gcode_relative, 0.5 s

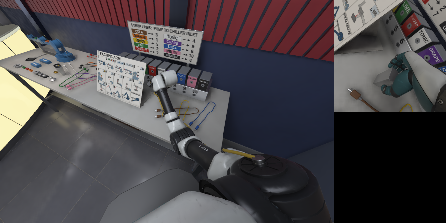R 625 -258 81, 0 0 -100, 99 -13 0, 51, tips 15 14 124, 21 81 125, 4 80 125, -12 81 122, -27 83 111. Base. Head -25 48. Camera 80 -36 600, 58 -28 -76, -42 -91 1

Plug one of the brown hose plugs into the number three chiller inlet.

G91 G1 X0.0 Y0.0 Z0.0 A0.0 B0.0 C0.0 S35.0
M100 (thumb) 0.2 6.2 0.1
M100 (index) -0.1 -7.5 -0.1
M100 (middle) 0.1 -9.1 0.0
M100 (ring) 0.0 -9.1 0.1
M100 (little) 0.1 3.8 0.1
